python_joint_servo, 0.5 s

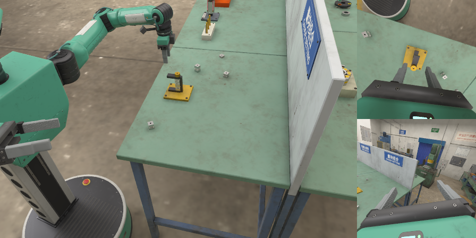R joints 69 43 -14 132 -112 74 9, 500 -171 506, 76 65 -7, 62 -68 38, 110. L joints 87 103 -70 113 -83 105 -152, 353 596 210, 0 0 -100, -28 96 0, 50. Torso joints 568. Base. Camera 935 -409 916, -35 63 -69, 90 43 -6
right.servo_j([1.197, 0.756, -0.252, 2.310, -1.958, 1.293, 0.155])
right.gripper.move(0.110)
left.servo_j([1.523, 1.805, -1.226, 1.978, -1.442, 1.834, -2.660])
left.gripper.move(0.050)
torso.move(0.568)
base.move(0.000, 0.000, 0.000)

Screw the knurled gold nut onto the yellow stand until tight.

finish()
